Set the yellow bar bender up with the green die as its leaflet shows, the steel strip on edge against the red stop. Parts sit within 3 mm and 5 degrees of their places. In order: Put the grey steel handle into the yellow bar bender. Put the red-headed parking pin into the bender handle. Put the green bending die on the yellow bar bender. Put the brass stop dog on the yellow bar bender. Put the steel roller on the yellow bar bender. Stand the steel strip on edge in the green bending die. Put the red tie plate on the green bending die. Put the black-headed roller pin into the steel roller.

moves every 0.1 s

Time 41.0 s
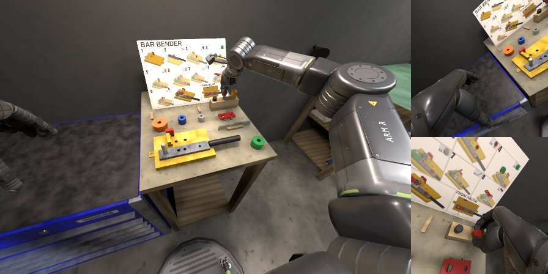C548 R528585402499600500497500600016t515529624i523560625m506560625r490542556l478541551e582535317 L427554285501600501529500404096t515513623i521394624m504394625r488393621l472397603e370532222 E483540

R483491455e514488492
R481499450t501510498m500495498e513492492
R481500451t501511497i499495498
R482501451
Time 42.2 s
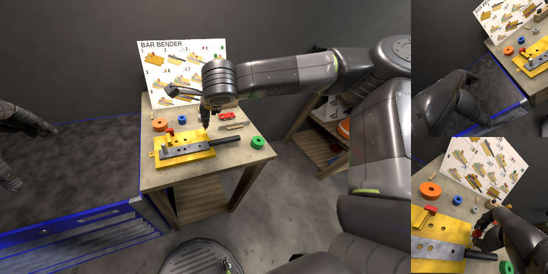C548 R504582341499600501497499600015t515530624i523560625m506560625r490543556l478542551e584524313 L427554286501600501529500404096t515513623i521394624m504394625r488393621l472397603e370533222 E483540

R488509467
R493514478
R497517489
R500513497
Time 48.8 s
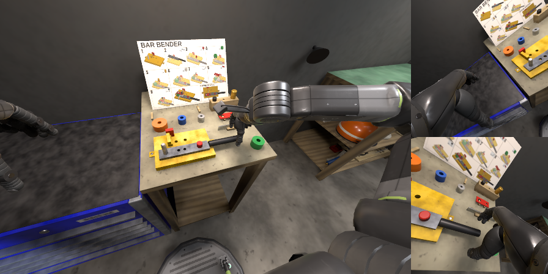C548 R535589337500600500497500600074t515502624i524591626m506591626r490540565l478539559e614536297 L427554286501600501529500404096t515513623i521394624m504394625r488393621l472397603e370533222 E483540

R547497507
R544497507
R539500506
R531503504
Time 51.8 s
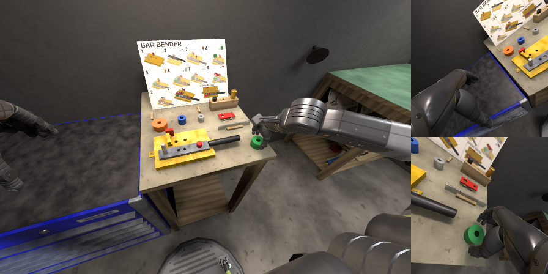C548 R558600340500600500497500600062t515508624i523586625m506585626r490540566l479539559e629550278 L426554286500600501529500404096t515513623i521394624m504394625r488393621l472397603e370533223 E483540

R500505500t500504500i500495500m500495500
R500503499t500504500i500495500m500494500
Rt500504500i500495500m500494500
Rt500504500i500495500m500494500
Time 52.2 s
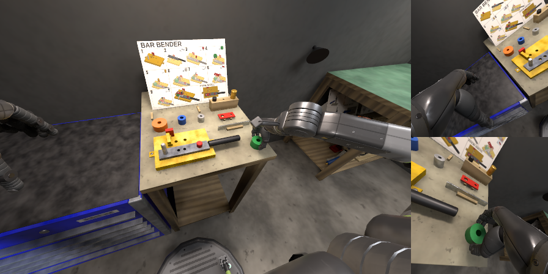C548 R558602340500600500497500600052t515512624i523580626m506578626r490540566l479539559e629551278 L426554286500600501529500404096t515513623i521394624m504394625r488393621l472397603e370533223 E483540

Rt500504500i500495500m500494500
Rt500504500i500495500m500499500
Rt500499500i500495500m500500499
Rt500504500i500498500m500496499
Rt501512498i500495499m500492498r500500498l500500498
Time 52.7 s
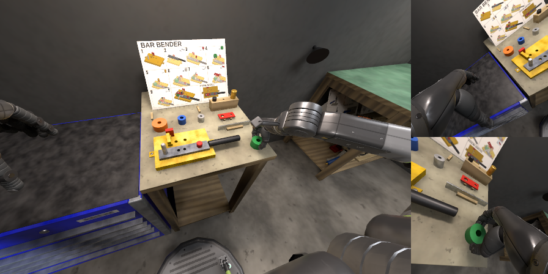C548 R558602340500600500497500600047t515514625i524575626m506576626r490540566l479539559e629551278 L426554286500600501529500404096t515513623i521394624m504394625r488393621l472397603e370533222 E483540

Rt501520496i499492498m500489497r500500497
Rt501521496i499491498m499489497r500500497l501500497
Rt501522496i499490498m499488497r500500497
Rt501521496r500500497l501501498
Rr500500497l500500498
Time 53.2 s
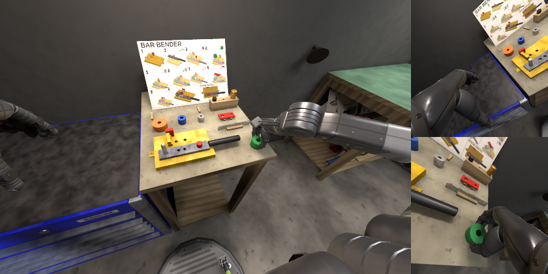C548 R558602340500600500497500600043t515516624i524574625m506574626r490540561l479540556e629551278 L426554286500600501529500404096t515513623i521394624m504394625r488393621l472397603e370533223 E483540

R499496500r500500497l500500498
R499486499
R497473499r500501497l500501498
R488462497e493485509
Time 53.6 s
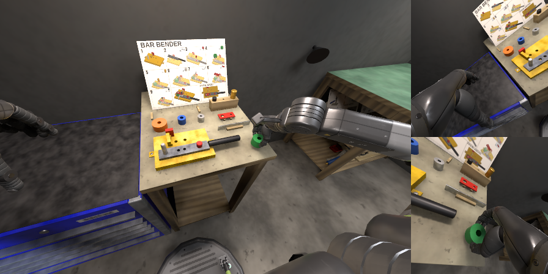C548 R558599340500600500497500600043t515516624i524574625m506574626r490540559l479540554e629550278 L426554286500600501529500404096t515513623i521394624m504394625r488393621l472397603e370533222 E483540

R476458495e486477520
R463467492r500501499l500501499e479469529
R453480490
R448487489
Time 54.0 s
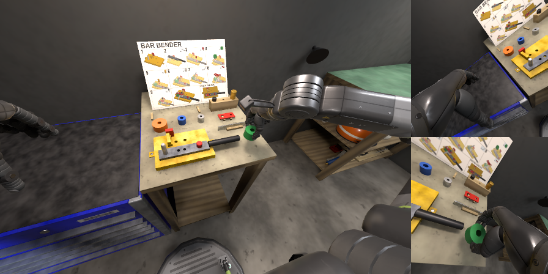C548 R544585338500600500497500600043t515516624i524574625m506574626r490542557l478541552e621539289 L426554286500600501529500404096t515513623i521394624m504394625r488393621l472397603e370533223 E483540

R447491488r500501499l500501499
R449492489
R448492489e451474532
R449492489e449475527
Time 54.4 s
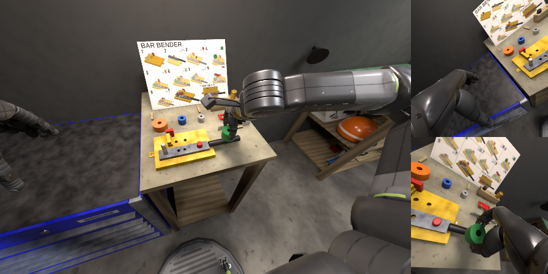C548 R522583333501600500497500600043t515516624i524574625m506573626r490542556l478542551e602528304 L426554286500600501529500404096t515513623i521394624m504394625r488393621l472397603e370533222 E483540

R448491488e446477523
R448491488e444482520
R449492488e446485516
R450492488500500501500e446487511
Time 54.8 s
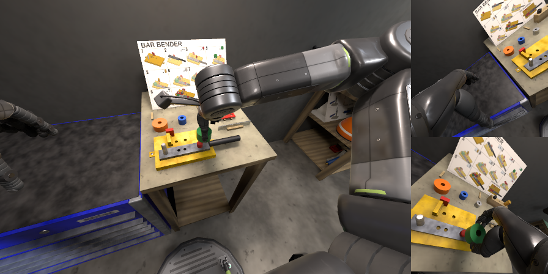C548 R501580329501600500497500600043t515516624i524574625m506573626r490542556l478542551e580519313 L427554286501600501529500404096t515513623i521394624m504394625r488393621l472397603e370533222 E483540

R450492488e445488507
R451492489e446490503
R453492489
R459495490
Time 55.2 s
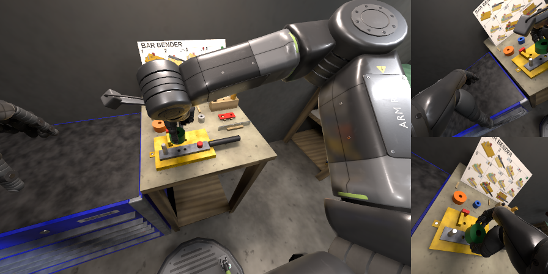C548 R480578324500600500497500600043t515516624i524574625m506573626r490542556l478542551e557515315 L427554286501600501529500404096t515513623i521394624m504394625r488393621l472397603e370533222 E483540

R468498492
R481505495
R492510498
R499508500
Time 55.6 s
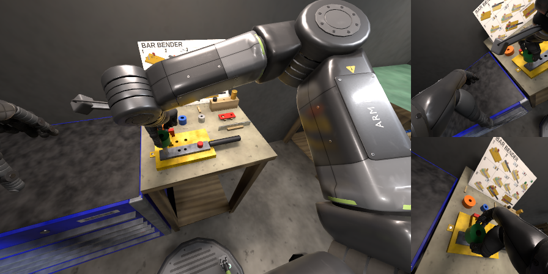C548 R470580322500600500497500600043t515516624i524574625m506573626r490542556l478542551e547516315 L427554286501600501529500404096t515513623i521394624m504394625r488393621l472397603e371533223 E483540

hold
hold
hold
hold
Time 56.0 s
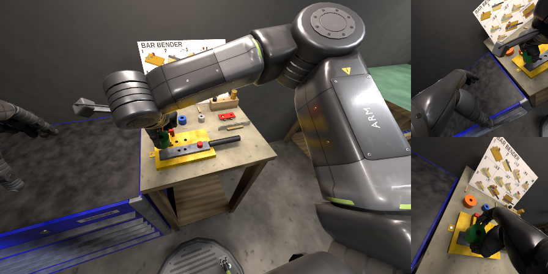C548 R470581322500600500497500600043t515516624i524574625m506573626r490542556l478542551e547517315 L427554286501600501529500404096t515513623i521394624m504394625r488393621l472397603e370533222 E483540

hold
R502497498
hold
R502497499
Ri498489498m501489497
hold
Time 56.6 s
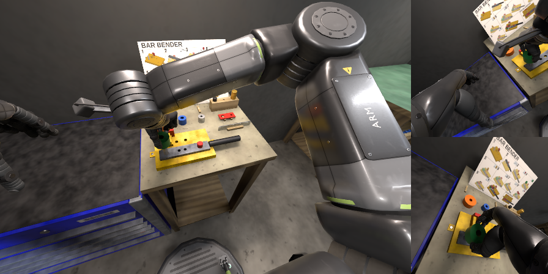C548 R470581322500600500497500600043t515516624i524574625m506573626r490542556l478542551e547517315 L427554286501600501529500404096t515513623i521394624m504394625r488393621l472397603e370533222 E483540

hold
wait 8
R502499499
R502500500500500499500
R502503500
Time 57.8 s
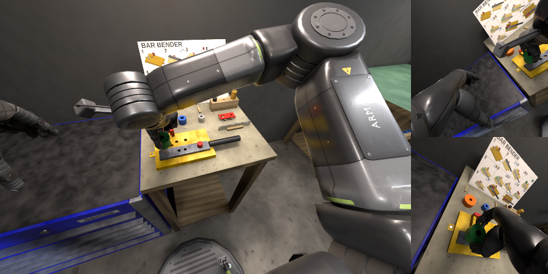C548 R470581322501600500497500600043t515516624i524573625m507574626r490542556l478542551e547517315 L427554286501600501529500404096t515513623i521394624m504394625r488393621l472397603e370533222 E483540

R501506499
R501510499
R501512499
R501513499
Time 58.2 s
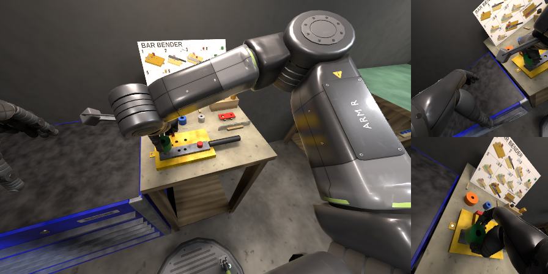C548 R470587322501600500497500600043t515516624i524573625m507574626r490542556l478542551e546519316 L427554286501600501529500404096t515513623i521394624m504394625r488393621l472397603e370533222 E483540

R502514499
R502514499
R501513499
R501510499
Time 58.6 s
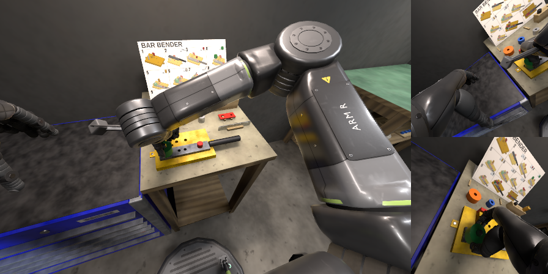C548 R470593322501600500497500600043t515516624i524573625m507574626r490542556l478542551e544522317 L427554286501600501529500404096t515513623i521394624m504394625r488393621l472397603e370533222 E483540

R501506499
R501502499
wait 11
Rt501516498i499492499m500492498
Rt500506500i500497500m500497500
R501498500t500499500i500501500m500501500
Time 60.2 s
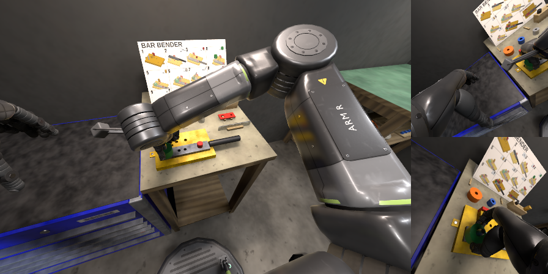C548 R470594322501600500497500600043t515515624i524574626m507574626r490542556l478542551e544524318 L427554286501600501529500404096t515513623i521394624m504394625r488393621l472397603e370533223 E483540

R501497500t500499500i500501500m500501500
R501496499t500499500i500502500m500502500
R502493499t500498500i500502500m500502500
R502484500t500495500i500507500m500507500r500499502l500499501
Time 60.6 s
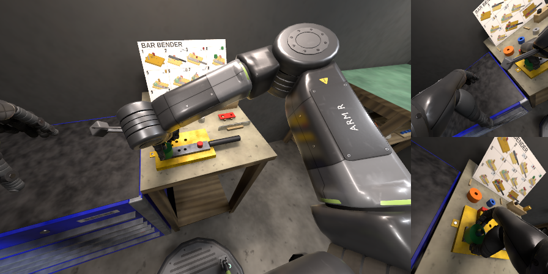C548 R470593322501600500497500600049t515513625i524576626m507576626r490542556l478542551e544523318 L427554286501600501529500404096t515513623i521394624m504394625r488393621l472397603e370533223 E483540

R504474503500501500500i500507500m500508500r500497503l501498504
R512470513500502500500t500498500m500505499r500498506l500499503
R521472523500503500500t500501500l501498505
R529481533500503500500r500500503l500500503e532495499
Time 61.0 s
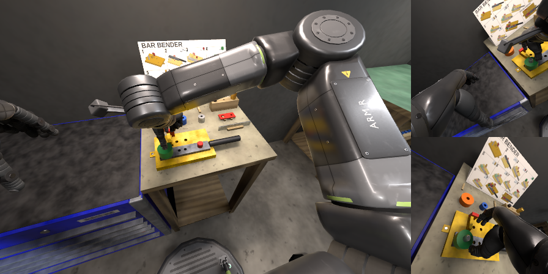C548 R475582328501600500500500600059t515509625i524583626m507583625r490540561l478540555e551519317 L427554286501600501529500404096t515513623i521394624m504394625r488393621l472397603e371533223 E483540

R533489537500503500500r500500502l500500503e535500500
R534494540500503501500r500500502l500500502e535504500
R533494540500503501500r500500502
R534495539500504500500r500500502
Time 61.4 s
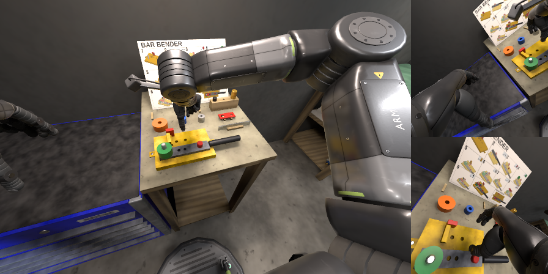C548 R488579344500600499504501600058t515510625i524583626m507583625r490540564l478540558e566519316 L427554286501600501529500404096t515513623i521394624m504394625r488393621l472397603e370533222 E483540

R533494538501504500500r500500502l500500501
R534494539501503500500
R534495539500503500500
R534495540500504500500l501499501
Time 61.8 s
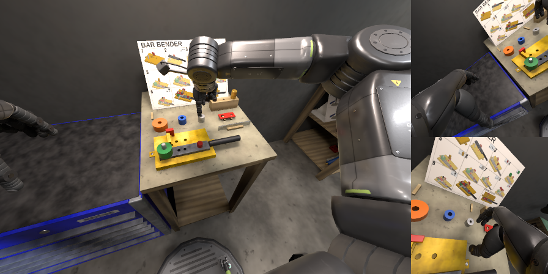C548 R502577360500600499509501600058t515510625i524583626m507583625r490540566l478540559e576523315 L427554286501600501529500404096t515513623i521394624m504394625r488393621l472397603e370533222 E483540

R533495539501504500500
R533494539501503500500 L501499499
R533494538500503500500e511505498
R534494539500503500500e509504498
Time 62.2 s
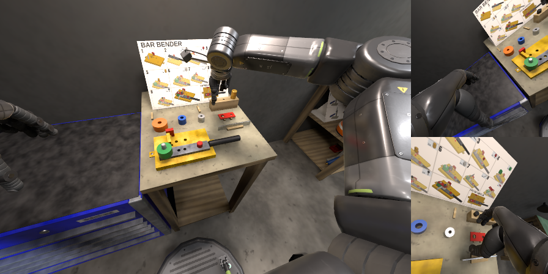C548 R515575377500600499514501599058t515510625i524583626m507583625r490540566l479539560e582525314 L427554286501600501529500404096t515513623i521394624m504394625r488393621l472397603e370533222 E483540

R533495538501503500500e506504499
R533494538501504500500
R533494538501504500500
R531495537501503500500
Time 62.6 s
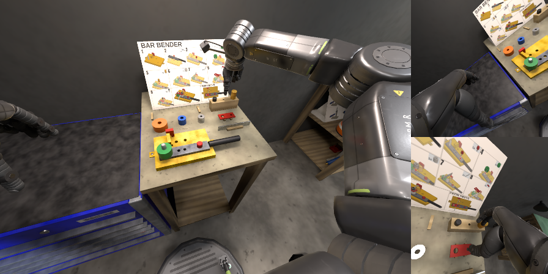C548 R529574393500600499519501598058t515510625i524583626m507583625r490540566l479539560e583528315 L427554286501600501529500404096t515513623i521394624m504394625r488393621l472397603e370533222 E483540

R530495536501503501500
R526497531501503500500
R521499524501502500500
R513506514
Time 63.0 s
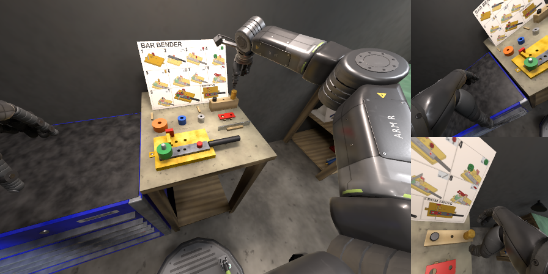C548 R540573407500600499522501597058t515510625i524583626m507583625r490540566l479539560e579531317 L427554286501600501529500404096t515513623i521394624m504394625r488393621l472397603e370533222 E483540

R506511506501501500500
R502509502
hold
hold
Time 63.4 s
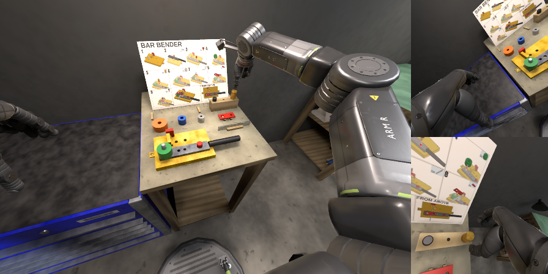C548 R542576409500600500523500597058t515510625i524583626m507583625r490540566l479539560e579533318 L427554285501600501529500404096t515513623i521394624m504394625r488393621l472397603e370533222 E483540

hold
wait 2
R499498498
hold
hold
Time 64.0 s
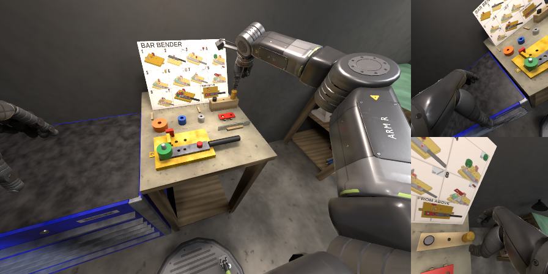C548 R541576409500600500523500597058t515510625i524583626m507583625r490540566l479539560e579532318 L427554286501600501529500404096t515513623i521394624m504394625r488393621l472397603e370533222 E483540

hold
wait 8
R500507499t500502500i500498500m500498500
R500514499t500505500i500495500m500495500
R500518499
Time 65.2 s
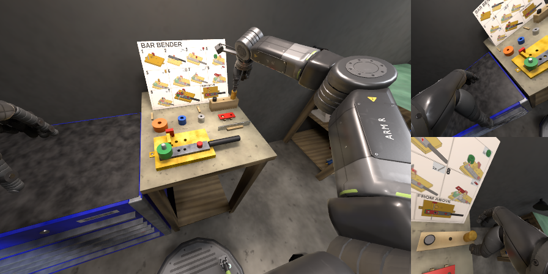C548 R541580409500600500523500597052t515513625i524580626m507580625r490540566l479539560e579534318 L427554286501600501529500404096t515513623i521394624m504394625r488393621l472397603e370533222 E483540

R500517498t500504500i500495500m500495500
R501513498t500504500i500494500m500495500
R501509499t500504500i500494500m500495500
R500504499t500504500i500494500m500495500
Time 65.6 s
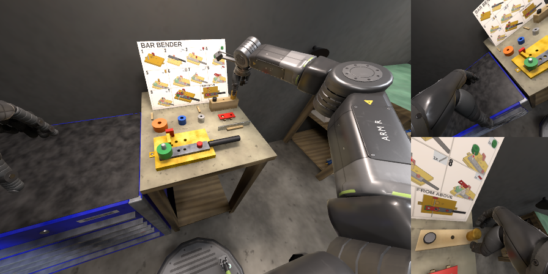C548 R541585408500600500523500597042t515517625i524573626m507575625r490540566l479539560e580536318 L427554286501600501529500404096t515513623i521394624m504394625r488393621l472397603e370533222 E483540

R500502499t500504500i500494500m500495500
R500500499t500505500i500494500m500495500
Rt500505500i500493500m500495500
Rt500505500i500493500m500495500
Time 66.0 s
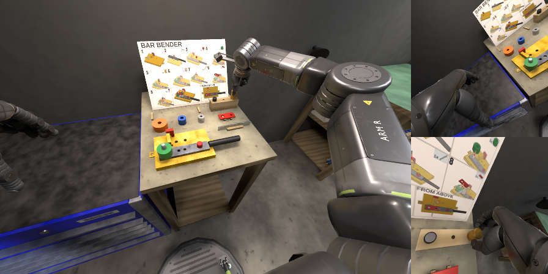C548 R541586408500600500523500597028t515523625i524565626m507567625r490540566l479539560e580536318 L427554286501600501529500404096t515513623i521394624m504394625r488393621l472397603e370533222 E483540

Rt500505500i500493500m500495500
Rt500505500i500498500m500495500
Rt500501500i499499499m500495500
Rt500503500i499495499m500499500
Rt500507498i499493498m500498498r500500499l500500499
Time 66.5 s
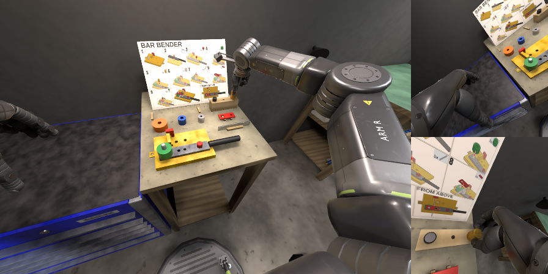C548 R541586408500600500523500597023t515525625i524563626m507563626r490540566l479539560e580536318 L427554286501600501529500404096t515513623i521394624m504394625r488393621l472397603e370533222 E483540

Rt501511497i499492498m499497498r500500497l500500497
Rl501500497
Rr500500497
Rr500500497l501501497
Rt501510498
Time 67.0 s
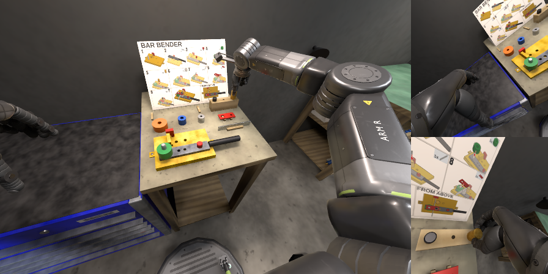C548 R541586408500600500523500597021t515526624i524562626m506563625r491540562l480539556e580536318 L427554286501600501529500404096t515513623i521394624m504394625r488393621l472397603e370533222 E483540

Rr500500497l500500498
Rr500500497l500500498
R500490498
R499478497
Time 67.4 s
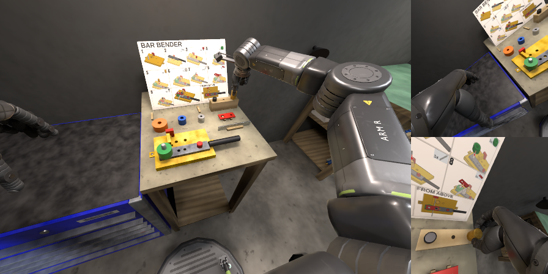C548 R541585408500600500523500597021t515526625i524562626m506563625r491540559l479540553e580536318 L427554285501600501529500404096t515513623i521394624m504394625r488393621l472397603e370533222 E483540

R490474488500502500500t501511498m500496499r499501498l500501498
R477481474500503500500t501512497i498492497
R467490463500504500500t501513497i498491498
R464495459500504500500m500495498r500502499l500501499e496485497
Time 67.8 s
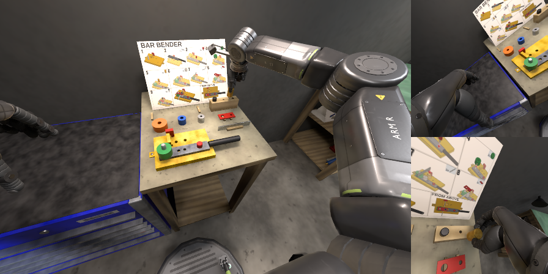C548 R533578399500600500527500596021t514526625i524562626m506563625r490540557l479541551e581531317 L427554285500600501529500404096t515513623i521394624m504394625r488393621l472397603e370533222 E483540

R463499459499504500500
R463500459499504500500i499491497
R464499459500504500500
R463498458500504500500
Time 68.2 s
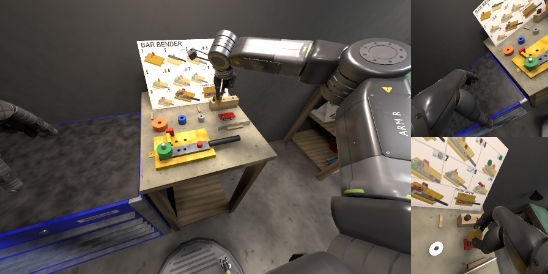C548 R518578383500600500532500595021t514526625i525561626m506563625r490542556l478541551e577526316 L427554285501600501529500404096t515513623i521394624m504394625r488393621l472397603e370532222 E483540

R464498459499504500500
R463499459499504500500
R463499459499504500500
R464499459500504500500
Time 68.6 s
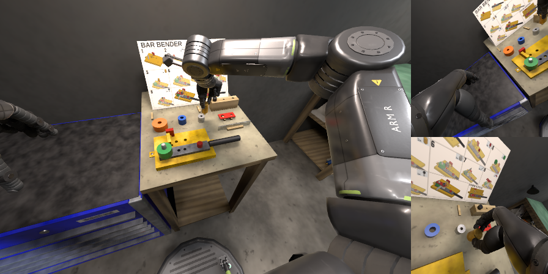C548 R502578366500600500538500592021t514526625i525561626m506563625r490542556l478541551e568523317 L427554285501600501529500404096t515513623i521394624m504394625r488393621l472397603e370532222 E483540

R464499459500504500500
R465499460499504500500
R465499460499504500500t503513497r500501500e464492497
R467501461500504500500
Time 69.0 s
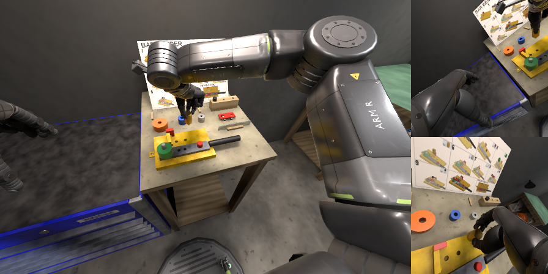C548 R487579349500600500543500590021t514526625i525561626m506563625r490542556l478541551e554520317 L427554285501600501529500404096t515513623i521394624m504394625r488393621l472397603e370532222 E483540

R472507467500503500500
R480516476499503500500
R489521486
R496520494
